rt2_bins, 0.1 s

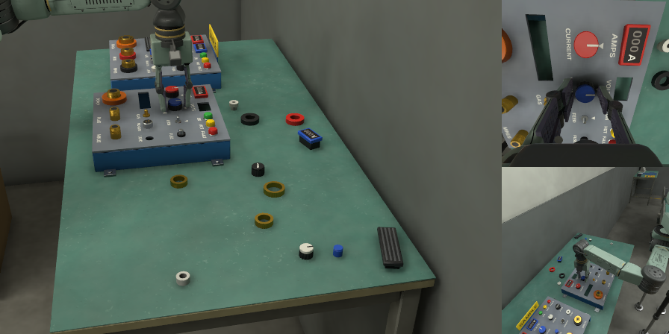R 703 166 73, 0 0 -100, 95 -30 0, 41. Base. Camera 220 -1000 664, 43 74 -52, 87 -50 1

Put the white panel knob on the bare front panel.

0 128 128 134 128 128 128 168 128 128 128
